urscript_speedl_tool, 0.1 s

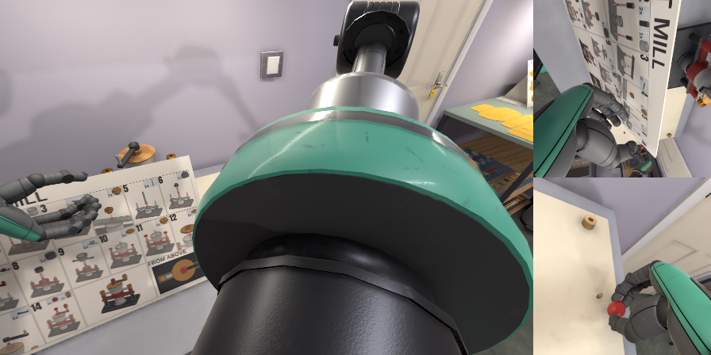R 228 517 668, 0 100 0, 5 0 100, 16, tips 15 30 124, 25 60 125, 7 61 125, -10 42 56, -22 42 51. L -301 281 303, 53 17 83, 4 -98 18, 30, tips 15 -24 124, 21 -69 126, 4 -69 125, -12 -70 122, -28 -72 109. Base. Head -73 38. Camera 565, 3 62 78, 100 -4 0

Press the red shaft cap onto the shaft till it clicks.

speedl(in_tool([0.000, 0.000, 0.000, 0.00, 0.00, 0.00]), a=5) # right
rq_move(252) # right
set_thumb([0.000, 0.000, 0.000]) # right
set_index([0.000, 0.000, 0.000]) # right
set_middle([0.000, 0.000, 0.000]) # right
set_ring([0.000, 0.000, 0.000]) # right
set_little([0.000, 0.000, 0.000]) # right
speedl(in_tool([0.000, 0.000, 0.000, 0.00, 0.00, 0.00]), a=5) # left
rq_move(176) # left
set_thumb([0.000, 0.000, 0.000]) # left
set_index([0.000, 0.000, 0.000]) # left
set_middle([0.000, 0.000, 0.000]) # left
set_ring([0.000, 0.000, 0.000]) # left
set_little([0.000, 0.000, 0.000]) # left
set_base([0.000, 0.000, 0.00])
set_head([0.00, 0.00])
